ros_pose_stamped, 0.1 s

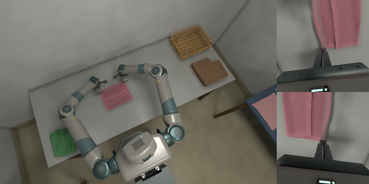R 715 -138 71, 3 0 -100, 100 0 3, 4. L 709 111 73, 3 0 -100, -100 0 -3, 4. Base. Camera 105 32 1519, 29 -16 -94, -42 -91 3
right_pose: {position: {x: 0.7155, y: -0.1380, z: 0.0712}, orientation: {x: 0.706, y: 0.708, z: 0.011, w: 0.010}}
right_gripper: {position: 0.0044}
left_pose: {position: {x: 0.7087, y: 0.1112, z: 0.0729}, orientation: {x: -0.706, y: 0.708, z: -0.010, w: 0.012}}
left_gripper: {position: 0.0043}
base: {forward: 0.0000, left: 0.0000, turn_left: 0.000}

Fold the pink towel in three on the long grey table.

right_pose: {position: {x: 0.6895, y: -0.1370, z: 0.0880}, orientation: {x: 0.706, y: 0.707, z: 0.032, w: 0.032}}
right_gripper: {position: 0.0000}
left_pose: {position: {x: 0.6823, y: 0.1125, z: 0.0889}, orientation: {x: -0.706, y: 0.707, z: -0.032, w: 0.033}}
left_gripper: {position: 0.0000}
base: {forward: 0.0001, left: 0.0000, turn_left: 0.000}
